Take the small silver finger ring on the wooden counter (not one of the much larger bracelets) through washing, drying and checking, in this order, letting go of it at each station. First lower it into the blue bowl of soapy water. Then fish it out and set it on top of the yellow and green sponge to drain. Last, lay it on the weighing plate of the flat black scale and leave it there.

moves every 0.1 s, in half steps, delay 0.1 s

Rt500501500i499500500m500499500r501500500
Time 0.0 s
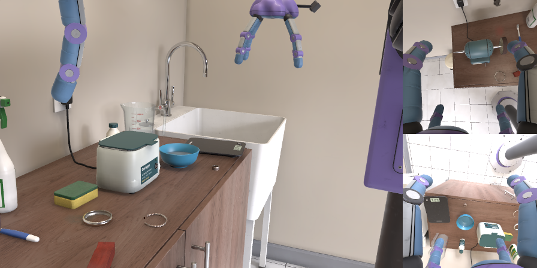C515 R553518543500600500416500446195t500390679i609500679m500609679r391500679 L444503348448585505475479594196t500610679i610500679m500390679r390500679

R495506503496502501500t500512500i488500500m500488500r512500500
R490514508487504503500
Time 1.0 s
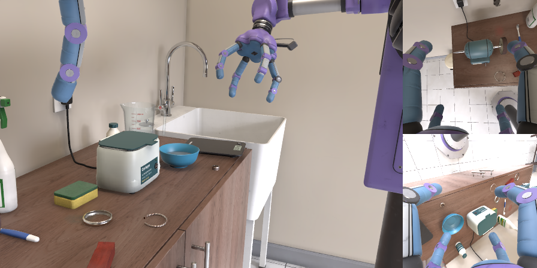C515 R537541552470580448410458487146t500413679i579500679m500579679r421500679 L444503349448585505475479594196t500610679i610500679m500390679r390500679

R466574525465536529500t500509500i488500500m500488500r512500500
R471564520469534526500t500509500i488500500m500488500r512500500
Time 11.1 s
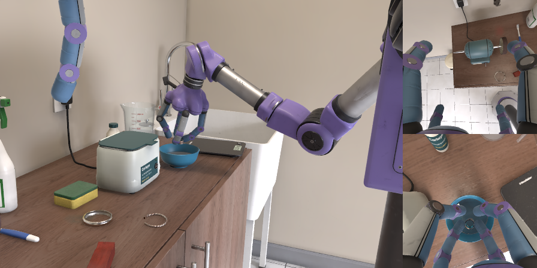C515 R489585567476594522597523507031t500475677i523500676m502526677r473498677 L444503348448585505475479594196t500610679i610500679m500390679r390500679

R495526503
R495534503
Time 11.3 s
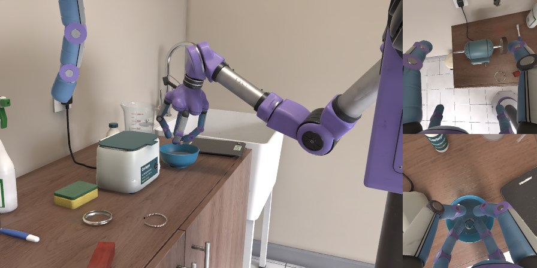C515 R489585568476594523597523507031t500475677i523500676m502526677r473498677 L444503348448585505475479594196t500610679i610500679m500390679r390500679

R497534503
R500532502
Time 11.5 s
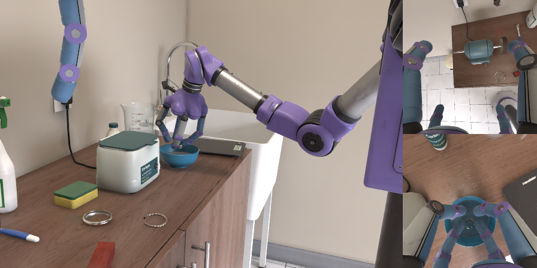C515 R488588568476595522597523507031t500475677i523500676m502526677r473498677 L444503348448585505475479594196t500610679i610500679m500390679r390500679

R500530502
R500528500
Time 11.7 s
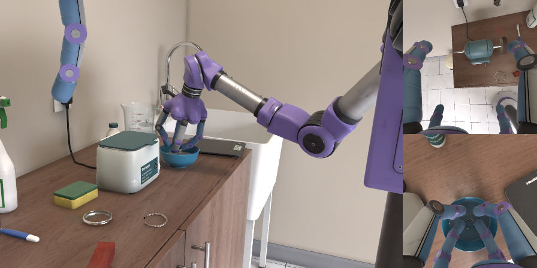C515 R488593568476595522597523507031t500475677i523500676m502526677r473498677 L444503348448585505475479594196t500610679i610500679m500390679r390500679

R500524500
R500514500
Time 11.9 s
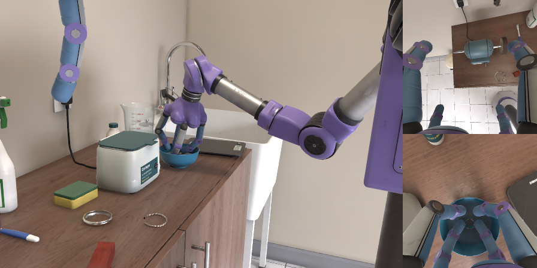C515 R488596568476595522597523507031t500475677i523500676m502526677r473498677 L444503348448585505475479594196t500610679i610500679m500390679r390500679

hold
hold
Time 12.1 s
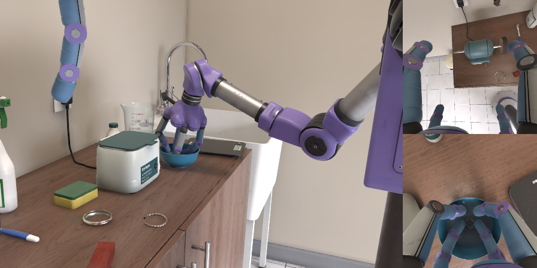C515 R488597568476595522597523507031t500475677i523500676m502526677r473498677 L444503348448585505475479594196t500610679i610500679m500390679r390500679

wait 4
Rt500498501i503500501m498501500r500502500
R500498500t500495502i506500502m498504501r497502501
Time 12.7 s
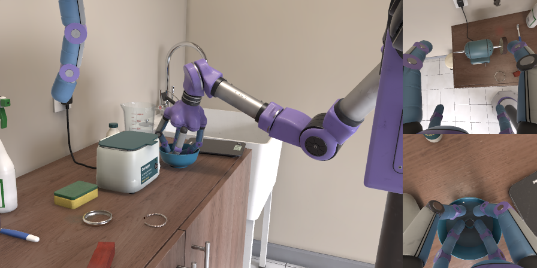C515 R488597568476595522597523507031t500475677i523500676m502526677r473498677 L444503348448585505475479594196t500610679i610500679m500390679r390500679

R500496500t500494502i507500503m498505502r496502502
R500496500
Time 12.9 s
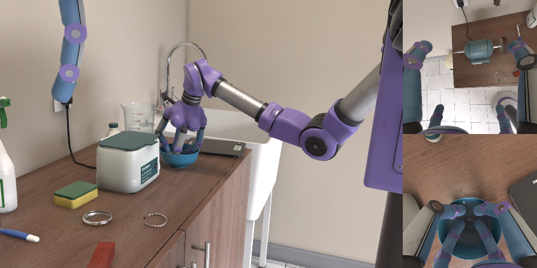C515 R488597568476595522597523507032t500475677i524500676m502527677r473498677 L444503348448585505475479594196t500610679i610500679m500390679r390500679

R500496500i503500501m499503501r497501501
R500490500
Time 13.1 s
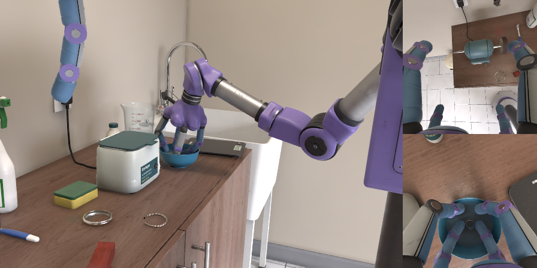C515 R488597568476595522597523507040t500470679i529500678m500530679r470500679 L444503348448585505475479594196t500610679i610500679m500390679r390500679

R500478500i503500500m500501500r499500500
R502472498497500497500i501500500
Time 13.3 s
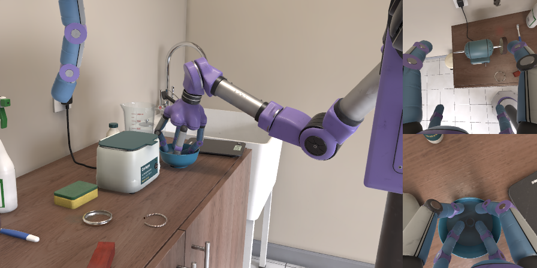C515 R488596568476595522597523507042t500469679i530500679m500531679r469500679 L444503349448585505475479594196t500610679i610500679m500390679r390500679

R503478497492500492500m500499500r501500500
R503488497487500487500
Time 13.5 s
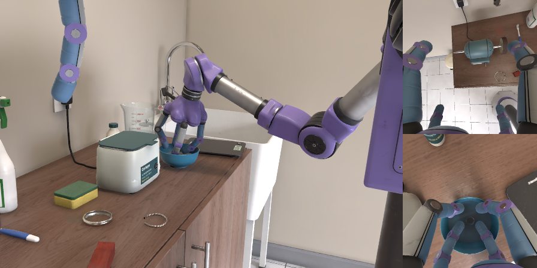C515 R488593568477595522597522507042t500469679i531500679m500531679r468500679 L444503348448585505475479594196t500610679i610500679m500390679r390500679

R505494495482500479500
R505498495479500477500
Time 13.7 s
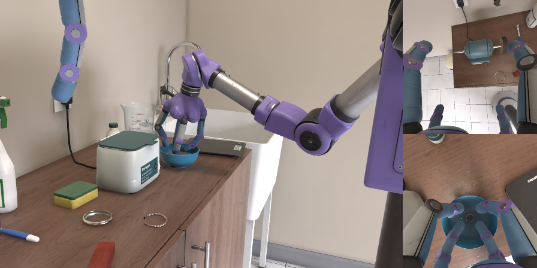C515 R489592567481597517598518506042t500469679i531500679m500531679r469500679 L444503348448585505475479594196t500610679i610500679m500390679r390500679

R503502495479500477500
R503502495484500480500
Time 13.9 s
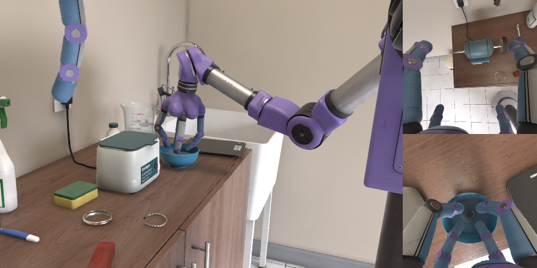C515 R490591567489599510599511505042t500469679i531500679m500531679r469500679 L444503348448585505475479594196t500610679i610500679m500390679r390500679

R503500495489500487500
R503500497492500492500
